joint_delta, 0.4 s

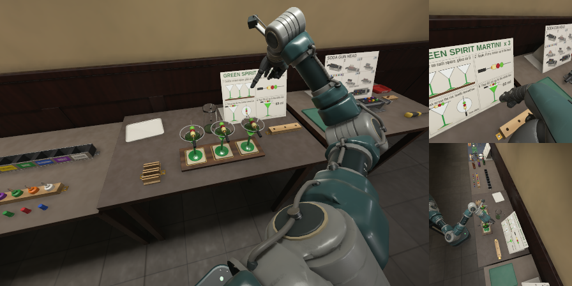R joints 37 79 -2 98 47 -103 79, 473 -565 1164, 33 7 -94, 19 -98 -1, 96, tips 15 -12 123, 24 105 124, 6 106 125, -10 40 66, -22 39 59. Torso joints 698. Base. Head -38 46. Camera 115 -56 1420, 55 -42 -72, -61 -79 0

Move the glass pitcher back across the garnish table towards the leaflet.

R279453825522470469393500t500499500i500500500m500500500r500500500l501500499 T499 B500500500 E501500
